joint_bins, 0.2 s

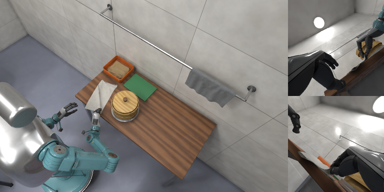R joints 51 41 -104 103 -79 -61 129, 470 -72 28, 75 42 -50, 44 25 86, 0, tips 15 40 125, 22 50 126, 5 49 126. L joints -10 21 -40 93 33 52 -29, 380 88 5, 92 -29 -26, -25 7 -97, 49, tips 15 -15 124, 21 -79 126, 4 -79 126. Torso joints 296. Base. Camera 120 -666 1372, 42 27 -87, 61 -79 6

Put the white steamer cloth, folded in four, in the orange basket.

128 129 128 129 128 128 127 0 128 128 128 128 128 128 128 128 128 138 128 110 125 149 137 105 132 128 128 128 128 128 128 128 128 128 127 128 128 128
